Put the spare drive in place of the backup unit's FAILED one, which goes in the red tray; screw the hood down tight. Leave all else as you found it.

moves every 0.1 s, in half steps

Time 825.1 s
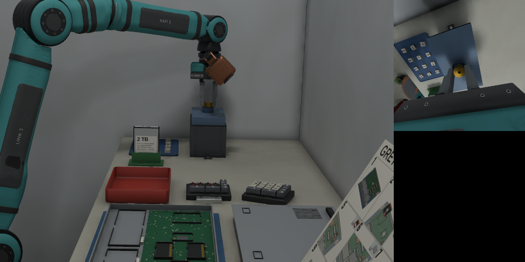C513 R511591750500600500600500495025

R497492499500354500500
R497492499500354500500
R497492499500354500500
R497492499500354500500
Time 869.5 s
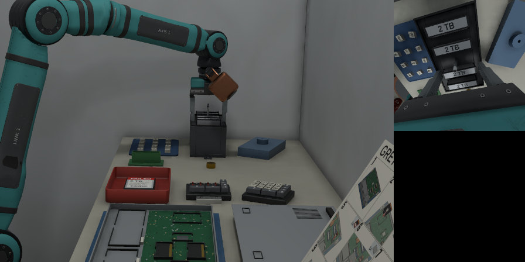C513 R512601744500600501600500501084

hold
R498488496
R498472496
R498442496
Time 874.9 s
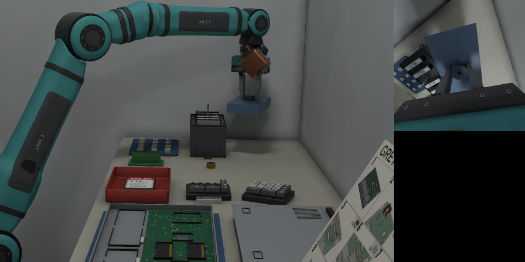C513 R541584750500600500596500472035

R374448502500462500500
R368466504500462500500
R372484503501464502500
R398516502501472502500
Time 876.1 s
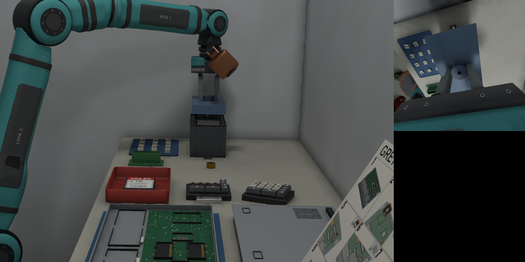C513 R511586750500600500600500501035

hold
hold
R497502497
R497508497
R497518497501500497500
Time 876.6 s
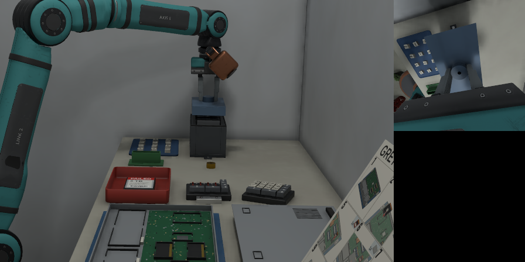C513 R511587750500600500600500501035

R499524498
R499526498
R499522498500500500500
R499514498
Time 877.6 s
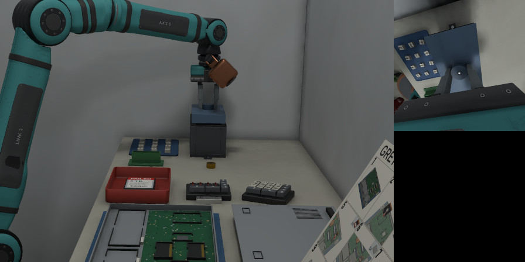C513 R511593750501600500600499501035

R499506498
R499508498
R499508498
R499506498
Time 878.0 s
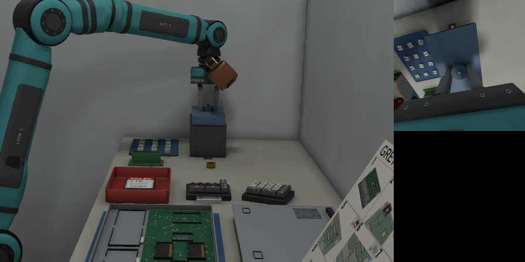C513 R511594750500600500600500501035

R499504498
hold
hold
R499498498500500500521
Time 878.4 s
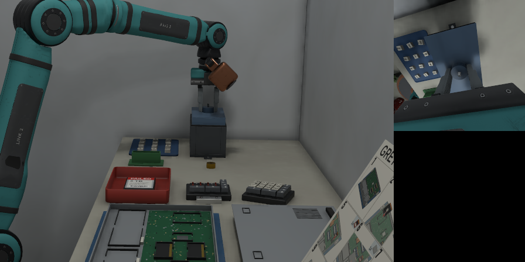C513 R511595750500600500600500501035

hold
hold
hold
R497494497
R497478497
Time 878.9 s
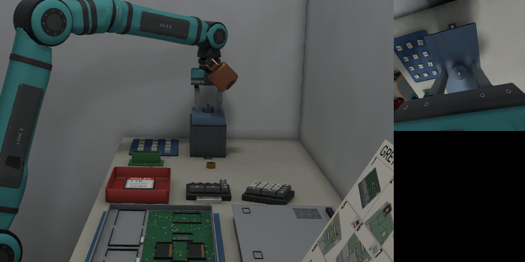C513 R512595750500600500600500501056

R498458495500496500500
R499438478500482500500
R500432456500462500500
R500452423500434500500
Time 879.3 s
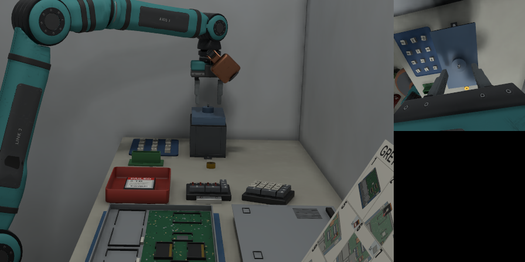C513 R511588748500600500600500510056

R502478398500410500500
R502504383500394500500
R502520378500386500500
R501530381502384499500
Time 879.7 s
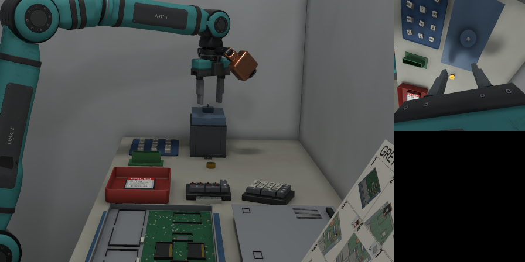C513 R512586731500600500580500560056

R501540385500384500500
R502554396499386498500
R502570407499386498500
R501584420499386498500
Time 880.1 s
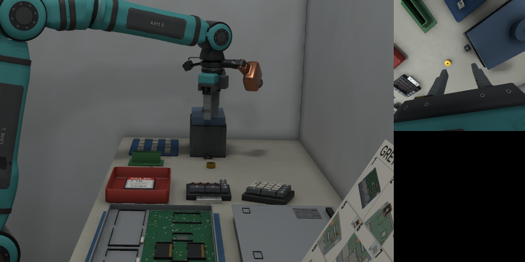C513 R513595713500600500527500596056

R500596432500386500500
R501592443500396500500
R499582454500410500500
R498560466500434500500
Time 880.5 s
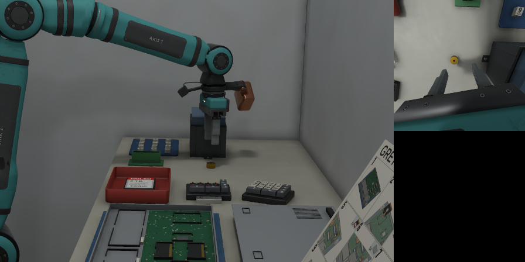C513 R513609704500600500473500596056

R498540477500456500500
R498522486500474500500
R499510492
R498504496500494500500
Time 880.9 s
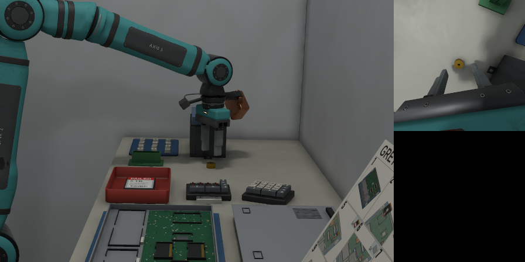C513 R513616701500600500449500586056

hold
hold
hold
R499512498500500500490
R497526499
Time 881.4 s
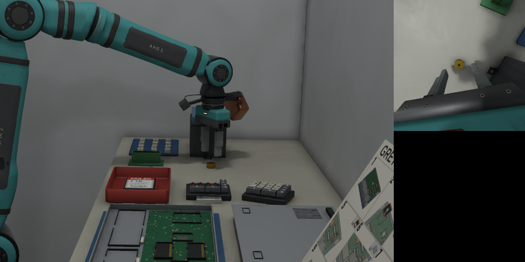C513 R513617700500600500448500585054

R497540499
R498544501
R500538500
R500528500
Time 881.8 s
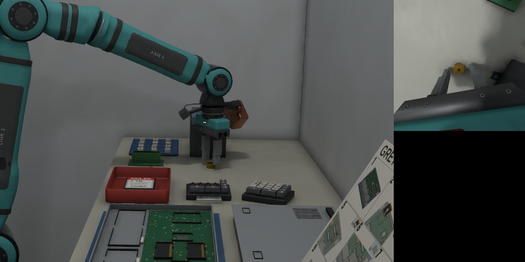C513 R513624701500600500447500585046

R499514498
R497506499
hold
hold
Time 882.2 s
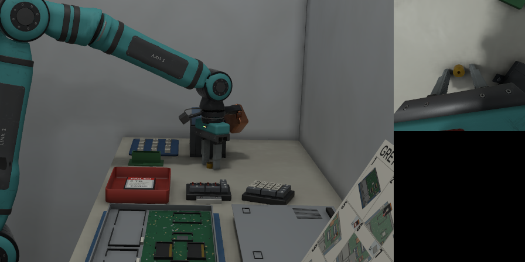C513 R513626701500600500448500585046

R499498498
R499498498499500498460
R499498498499500498460
R499498498500500500460
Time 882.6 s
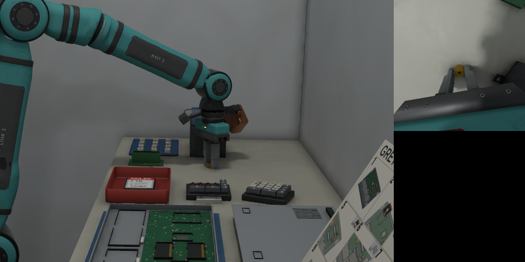C513 R514626700500600500448500585024

R497498499500500500476
hold
hold
hold
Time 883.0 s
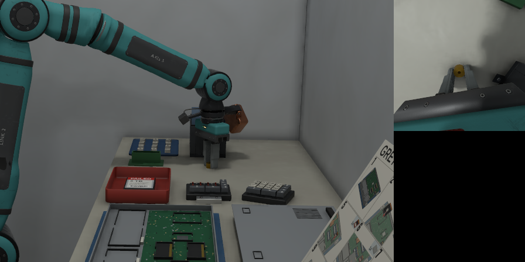C513 R513626701500600500448500585024

R499476498
R500454500500498500500
R499422507500490500500
R498404514500476500500
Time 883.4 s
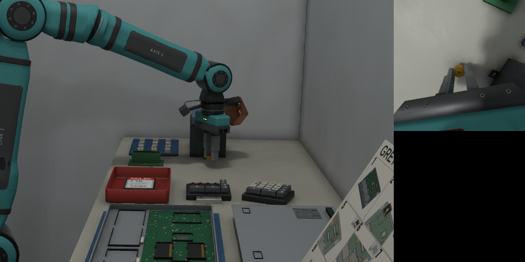C513 R513618701500600500445500584024

R497404528500446500500
R497414541500416500500
R497426552500396500500
R497430556500388500500
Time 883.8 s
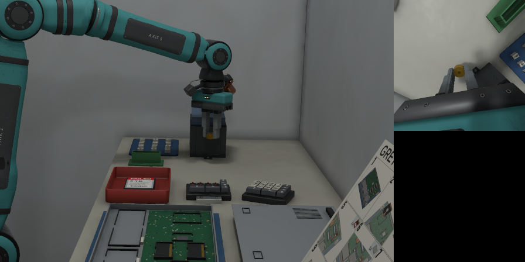C513 R513605708501600500414501550024

R497432556501386502500
R496432559501384502500
R497438561501384502500
R496442563500384500500
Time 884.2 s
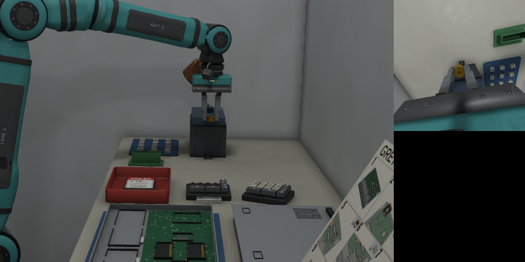C513 R513595716500600500400500495024

R495450568500384500500
R495456572500384500500
R496464579500384500500
R497468580500384500500
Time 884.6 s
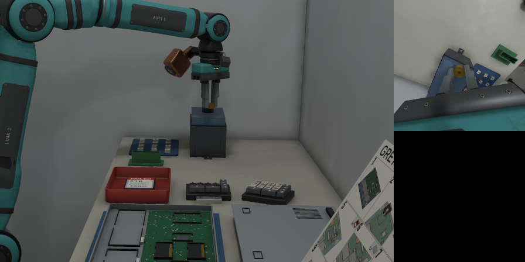C513 R512588730500600500430500429024

R498472582500384500500
R495470581500384500500
R495472581500384500500
R495478577500386500500
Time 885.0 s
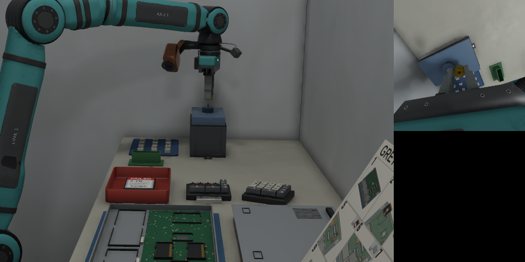C513 R511583744500600500489500401024

R498496558500394500500
R497514537500408500500
R498522516500430500500
R498520505500454500500
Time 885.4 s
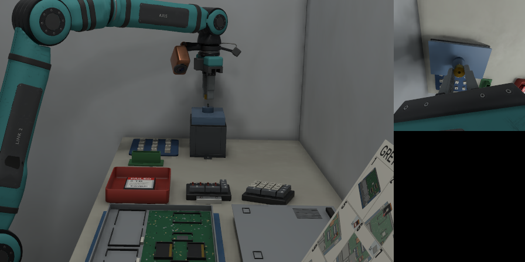C513 R511585750500600500538500408024

R498514501500474500500
R499508498500486500500
hold
hold
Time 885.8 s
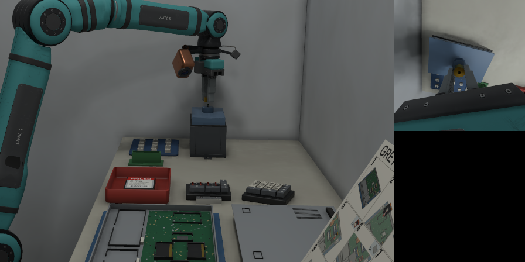C513 R511587750500600500546500411024

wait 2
R497500499
R497504499
R499510498
R498512496
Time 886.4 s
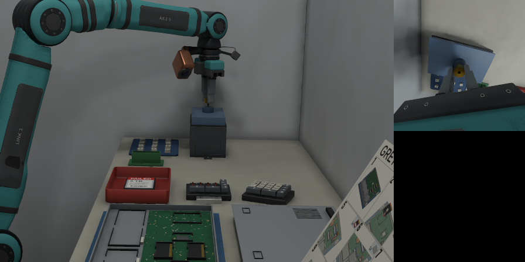C513 R511588751500600500546500411024

R498512496
R498510496
R499506498
hold
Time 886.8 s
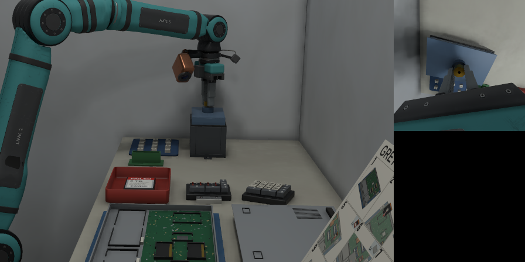C513 R511590750500600500546500411023

hold
R499502498500516500500
R499502498500536500500
R500502500500576500500
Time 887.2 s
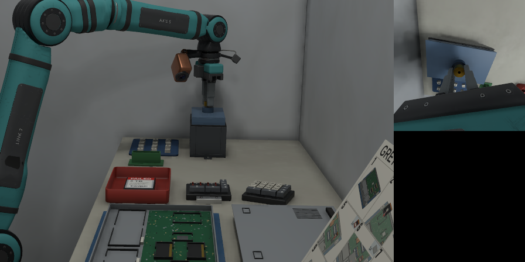C513 R511590750500600500536500407023

R500502500500610500500
R499502498500634500500
R499502498500642500500
R499502498500646500500
